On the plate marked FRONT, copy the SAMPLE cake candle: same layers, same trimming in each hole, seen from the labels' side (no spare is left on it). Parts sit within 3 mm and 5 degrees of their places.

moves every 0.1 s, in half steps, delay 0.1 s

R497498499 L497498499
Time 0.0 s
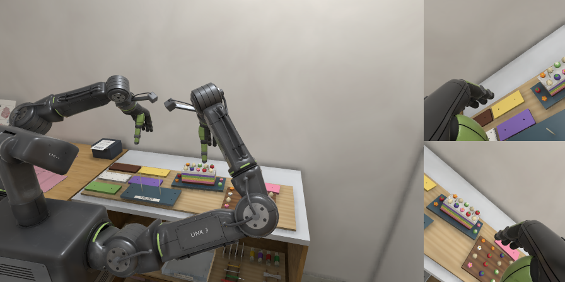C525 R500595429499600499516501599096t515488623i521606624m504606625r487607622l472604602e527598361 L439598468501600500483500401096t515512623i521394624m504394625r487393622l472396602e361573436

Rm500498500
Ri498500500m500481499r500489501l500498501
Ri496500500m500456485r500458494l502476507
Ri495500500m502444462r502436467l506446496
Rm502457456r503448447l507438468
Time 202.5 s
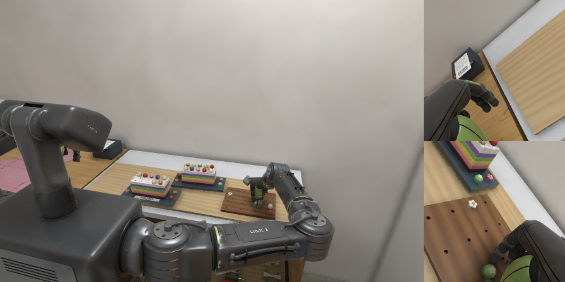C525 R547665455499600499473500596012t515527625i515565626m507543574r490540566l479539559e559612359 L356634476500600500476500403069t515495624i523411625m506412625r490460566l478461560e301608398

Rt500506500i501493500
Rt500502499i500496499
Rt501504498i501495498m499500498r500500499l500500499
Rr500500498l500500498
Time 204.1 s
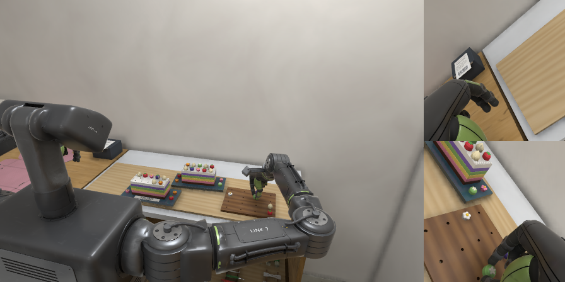C525 R543654456499600499473500596006t515530624i516560626m506544570r490540563l479539557e559608360 L356634476499600500476500403069t515495624i523411625m506412625r490460566l478461560e301608398

R406474509e494486526
R393480508
R391480508
R393480508
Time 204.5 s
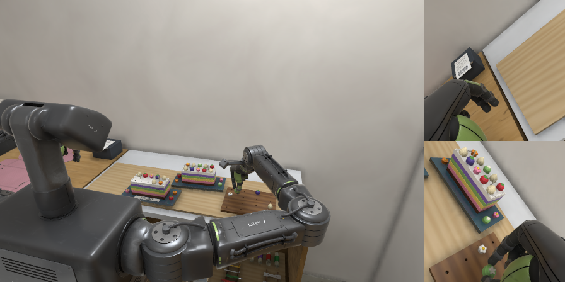C525 R524650458500600499473501596006t515530624i516560626m506544570r490540563l479539557e557606364 L356634476499600500476500403069t515495624i523411625m506412625r490460566l478461560e302608398

R394480510
R394480510e474486557
R391480508502500500500e469482560
R393482508e465482561
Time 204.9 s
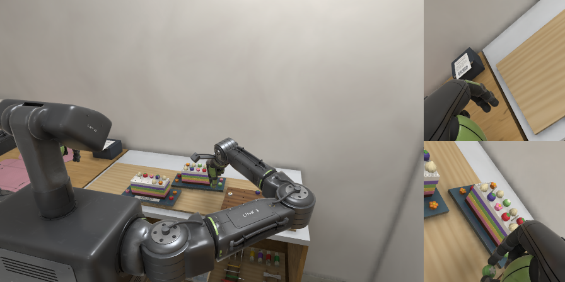C525 R498645462500600500473500596006t515530624i516560626m506544570r490540563l479539557e551603379 L356634476499600500476500403069t515495624i523411625m506412625r490460566l478461560e301608398

R393482508
R393480508
R393482506
R393480508e435478566
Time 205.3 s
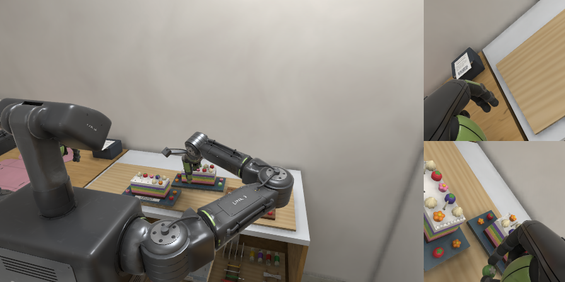C525 R475642464501600500473501596006t515530624i516560626m506544570r490540563l479539557e541600394 L356634476500600500476500403069t515495624i523411625m506412625r490460566l478461560e301608398

R393480508
R395482508
R395486508500498502500
R407502505t501504499r500501499
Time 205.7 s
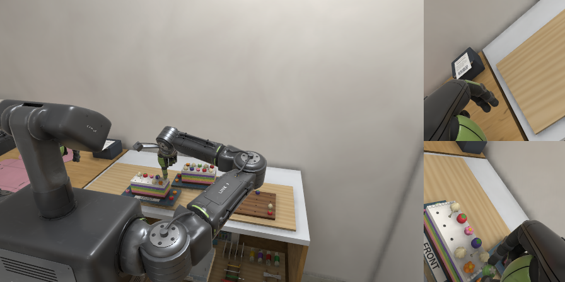C525 R451639467501600500472501596006t515530624i516560626m506544570r490540563l479539557e525596407 L356634476500600500476500403069t515495624i523411625m506412625r490460566l478461560e301608398

R421518504e438498535
R447524502e452506525
R471518500e473510514
R489510498
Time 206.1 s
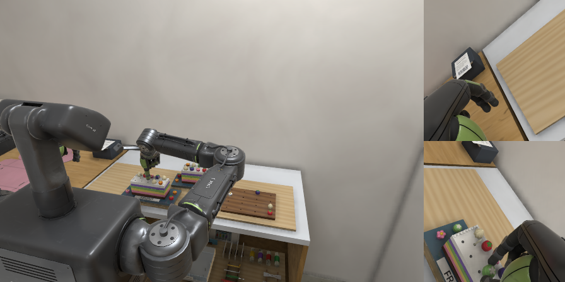C525 R439643469501600499472501596006t516530624i516560626m506544570r490541562l479539557e516597412 L356634476500600500476500403069t515495624i523411625m506412625r490460566l478461560e301608398

R500502498
hold
hold
hold
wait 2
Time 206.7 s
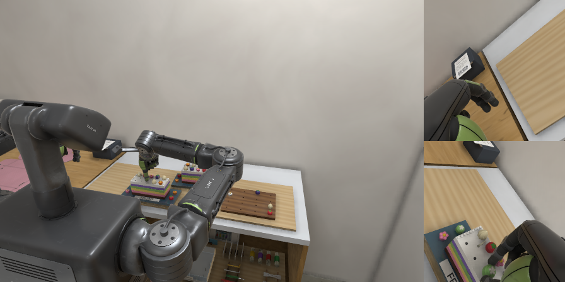C525 R438644469500600500472500596006t516530624i516560626m506544570r490541562l479539557e514598413 L356634476500600500476500403069t515495624i523411625m506412625r490460566l478461560e301608398

R503496497
hold
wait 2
R502498500
R502500502
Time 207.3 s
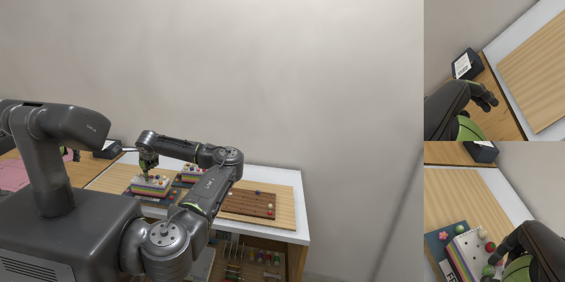C525 R438643469500600500472500596006t516530624i516560626m506544570r490541562l479539557e515598413 L356634476500600500476500403069t515495624i523411625m506412625r490460566l478461560e301608398

R502502500
R504504499
R503504497
R502506498
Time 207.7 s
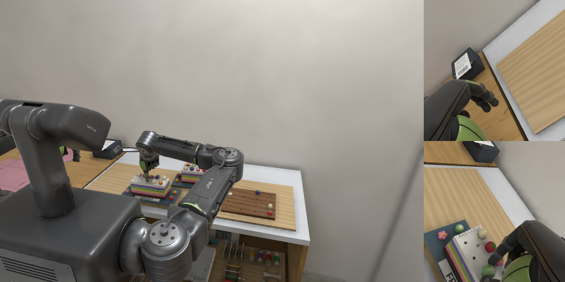C525 R439645469500600500472500596006t516530624i516560626m506544570r490541562l479539557e515598413 L356634476500600500476500403069t515495624i523411625m506412625r490460566l478461560e301608398

R502506498
R502504498
R502504498
R502506498
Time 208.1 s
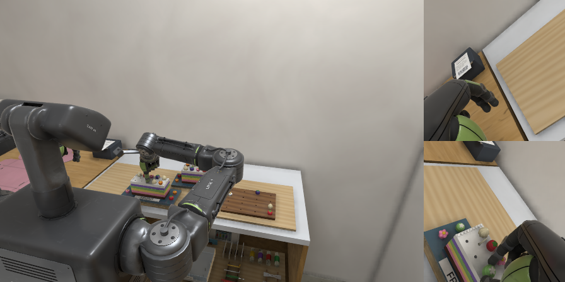C525 R439646469500600500472500596006t516530624i516560626m506544570r490541562l479539557e515599413 L356634476500600500476500403069t515495624i523411625m506412625r490460566l478461560e301608398

R502504498t500502500i500498500
Rt500499500i500499500
R502498498t500498500i500502500
Rt500496500i500504500
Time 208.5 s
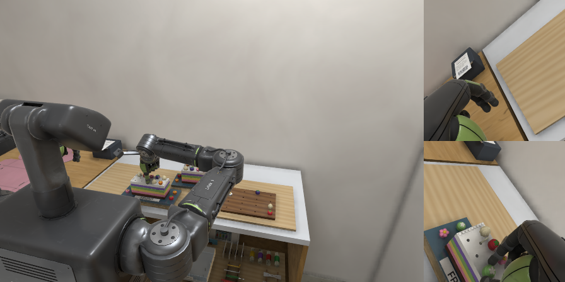C525 R439647469500600500472500596008t515529624i516561626m506543570r490541562l479539557e515600413 L356634476500600500476500403069t515495624i523411625m506412625r490460566l478461560e301608398

hold
R502498498t500499500i499505500m500500501r500500501
Rt500501500m500500502r500500502l500500502
hold
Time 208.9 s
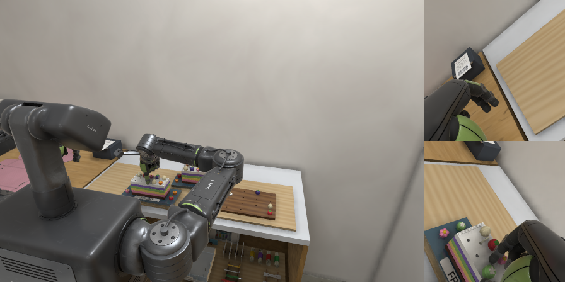C525 R439647469500600500472500596013t515526624i516565626m506543571r491541562l479539557e515600413 L356634476500600500476500403069t515495624i523411625m506412625r490460566l478461560e301608398

Rm500500502r500500502
Rm500500502r500500502l500500501
Rm500500502
Rl500500501
hold
R502488498i500499500
R503472497500502500500
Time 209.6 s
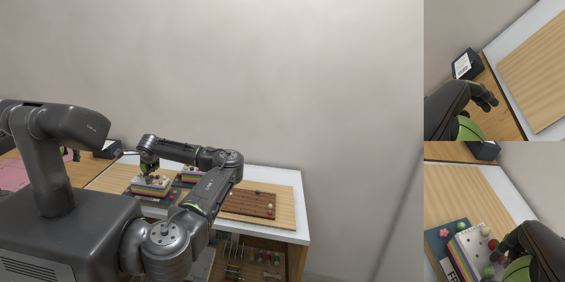C525 R439647469500600500472500596012t515527624i515567626m506543574r491541566l479539559e515600413 L356634476500600500476500403069t515495624i523411625m506412625r490460566l478461560e301608398

R519460496500506500500
R547460491500512500500
R575470489500518500500e545480473
R595486486500522500500e559490464
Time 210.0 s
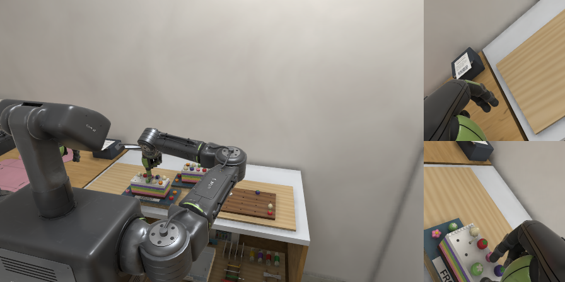C525 R443640469500600500476500597012t515527624i515566626m506543574r491541566l479539559e518596411 L356634476500600500476500403069t515495624i523411625m506412625r490460566l478461560e301608398

R606500486500526500500e562498459
R606512486500526500500
R604518487500526500500
R606520486500526498500
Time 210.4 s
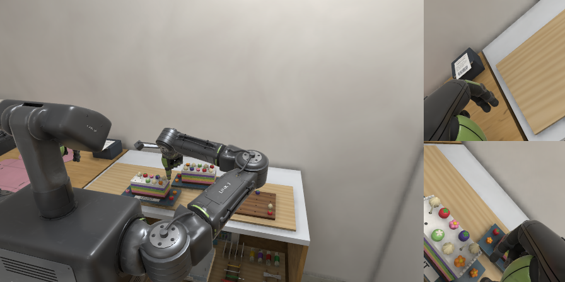C525 R464640466500600500495500600012t515527624i515566626m506543574r491541566l479539559e532596402 L356634476500600500476500403069t515495624i523411625m506412625r490460566l478461560e302608398

R606518486500528498500
R606518486500526500500e546506449
R606518486500526500500
R608518486500526500500
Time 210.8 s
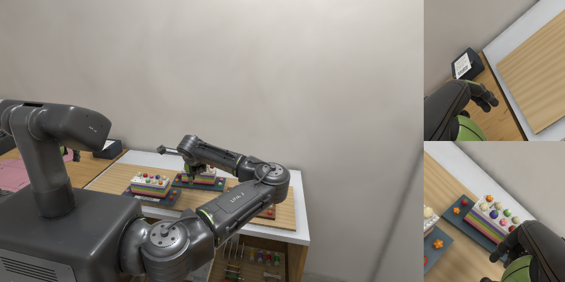C525 R487645462500600500515500599012t515527624i515566626m506543574r491541566l479539559e543599390 L356634476500600500476500403069t515495624i523411625m506412625r490460566l478461560e301608398

R606520486500526500500
R606518486500526498500
R606518486500526498500e526504451
R604518487500528500500
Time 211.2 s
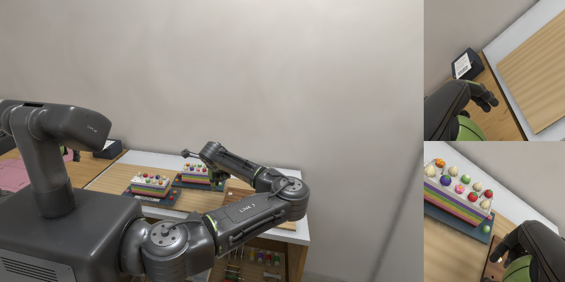C525 R510649459500600500534500594012t515527624i515566626m506543574r491541566l479539559e552602378 L356634476500600500476500403069t515495624i523411625m506412625r490460566l478461560e301608398

R606518486500528500500
R606518486500526500500
R605520484500526498500
R603518485500526498500
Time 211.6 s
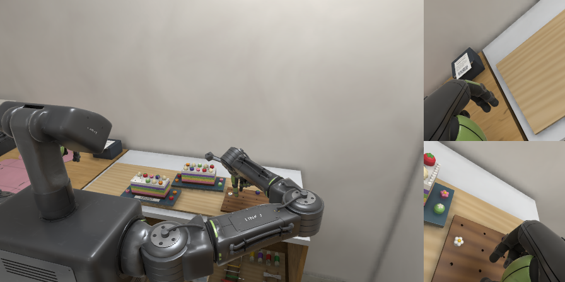C525 R536654456499600500555501584012t515527624i515566626m506543574r491541566l479539559e557605366 L356634476500600500476500403069t515495624i523411625m506412625r490460566l478461560e302609398

R599518486500526500500e508502473
R591516487500524500500
R572510492502518500500
R548508493500512498500
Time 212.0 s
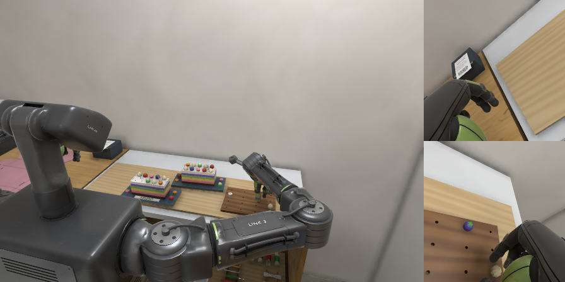C525 R554658453499600499568501573012t515527624i515566626m506543574r491541566l479539559e558605361 L356634476500600500476500403069t515495624i523411625m506412625r490460566l478461560e302608398

R525502494500506498500
hold
R502498498
hold
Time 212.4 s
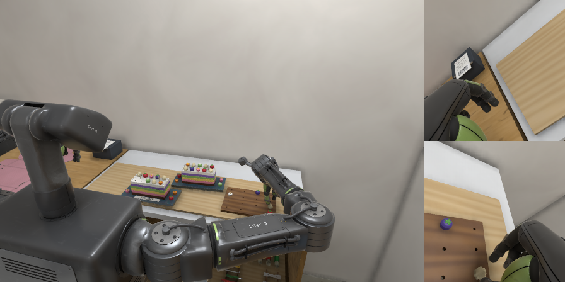C525 R561659452500600499572500570012t515527624i515566626m506543574r491541566l479539559e558606360 L356634476500600500476500403069t515495624i523411625m506412625r490460566l478461560e301608398

hold
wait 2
R496498499
hold
hold
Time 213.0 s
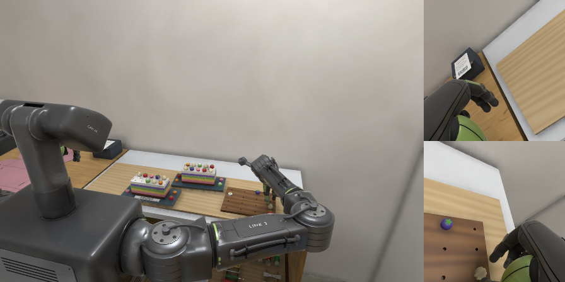C525 R561659452500600499572500570012t515527624i515566626m506543574r491541566l479539559e558606360 L356634476500600500476500403069t515495624i523411625m506412625r490460566l478461560e301608398

hold
R500504498500498502500
R500512500503494503500
R502520500
R502524498
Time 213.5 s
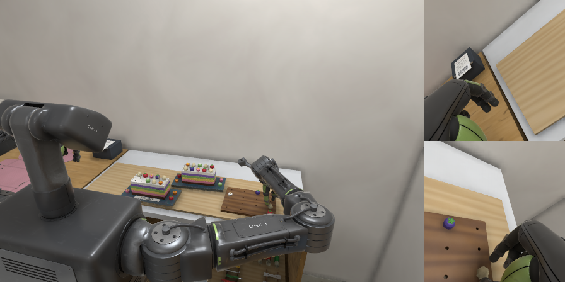C525 R561661452499600500570501571012t515527624i515566626m506543574r491541566l479539559e559607360 L356634476500600500476500403069t515495624i523411625m506412625r490460566l478461560e301608398

R500518498
R498508498
R500502498
hold
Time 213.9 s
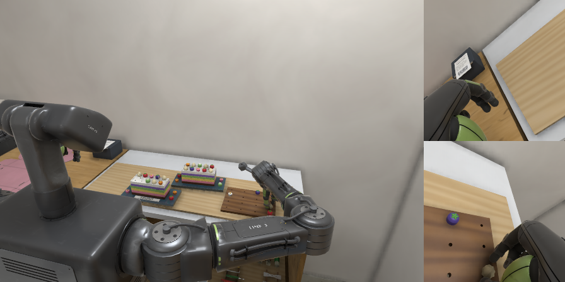C525 R561665452499600500570501571012t515527624i515566626m506543574r491541566l479539559e558608360 L356634476499600500476500403069t515495624i523411625m506412625r490460566l478461560e302608398

hold
R500498498
Rt499505500i500494500
R500500498
Rt500505500i501493500
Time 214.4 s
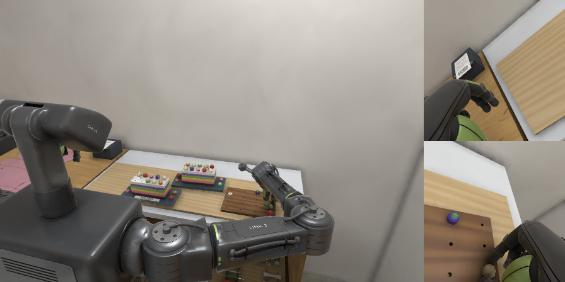C525 R561665452499600500570501571007t515531624i515562626m506543574r491541566l479539559e559608360 L356634476499600500476500403069t515495624i523411625m506412625r490460566l478461560e302608398

Rt500505500i501493500
Rt501503499i501495498
Rm500500498r499500498l500500498
R500500498m500500497
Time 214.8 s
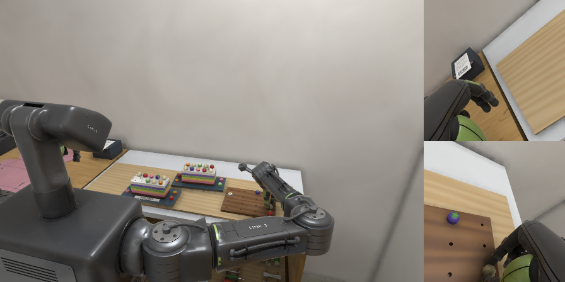C525 R561665452499600500570501571005t515531625i516560626m506543574r491541566l479539559e558608360 L356634476500600500476500403069t515495624i523411625m506412625r490460566l478461560e301608398

Rt500503499i500497499r500500497l500500498
hold
hold
R502496498
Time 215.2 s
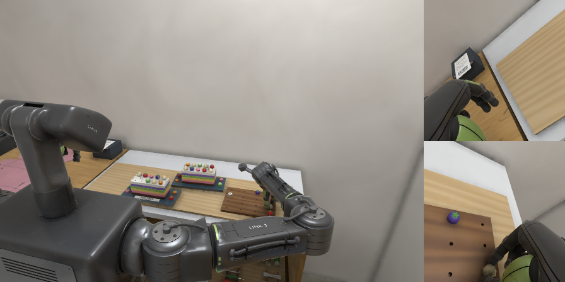C525 R561665452499600500570501571006t515531624i516560625m506544571r490541563l478539557e558608360 L356634476500600500476500403069t515495624i523411625m506412625r490460566l478461560e302608398

R500492498
R500486498
R498474498m500500498l501500499
R498464498
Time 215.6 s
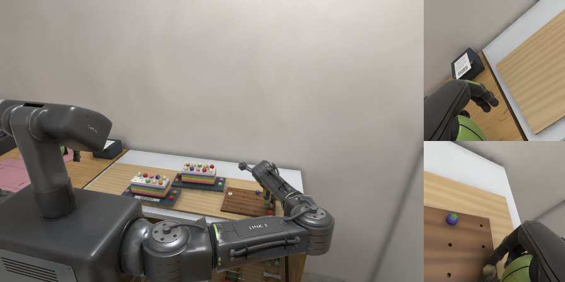C525 R561663452499600500570501571006t515531624i516560625m506544571r490541563l479539557e559608360 L356634476500600500476500403069t515495624i523411625m506412625r490460566l478461560e301608398

R478460501
R446466504e494484518
R416472509
R400476511
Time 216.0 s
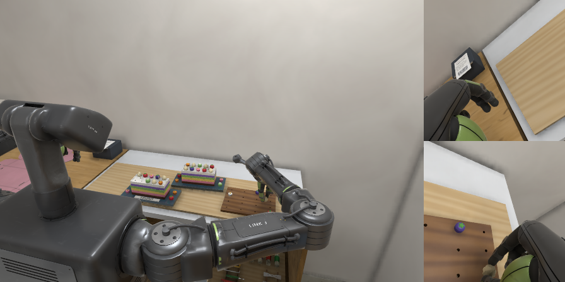C525 R553656453499600501570501571006t515531624i516560625m506544570r490541562l479539556e558605361 L356634476499600500476500403069t515495624i523411625m506412625r490460566l478461560e301608398

R392476512
R390478513e475486561
R390478513e470482564
R390478511
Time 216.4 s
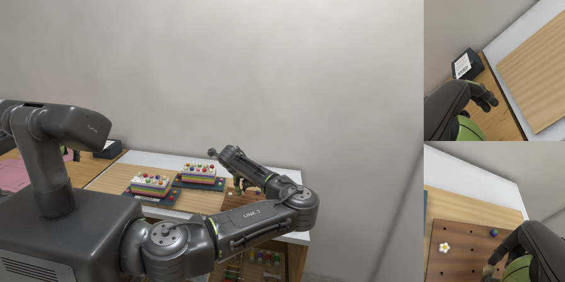C525 R527651458499600501570500571006t515531624i516560625m506544569r490541562l479539556e553602376 L356634476499600500476500403069t515495624i523411625m506412625r490460566l478461560e302609398

R390478511
R390476513
R392480512
R394480510e438482570
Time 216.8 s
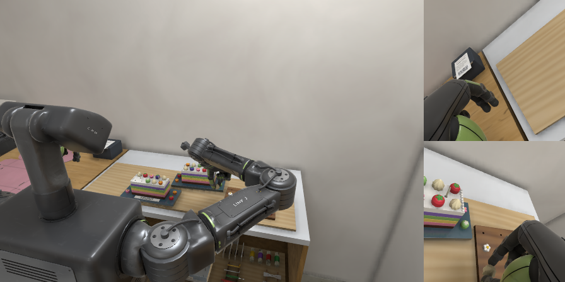C525 R503647461500600500570500571006t515531624i516560625m506544569r490541562l479539556e542600392 L356634476500600500476500403069t515495624i523411625m506412625r490460566l478461560e302609398

R392478510e433482567
R392478510e424484564
R392480510e419486559
R392478510e415478552
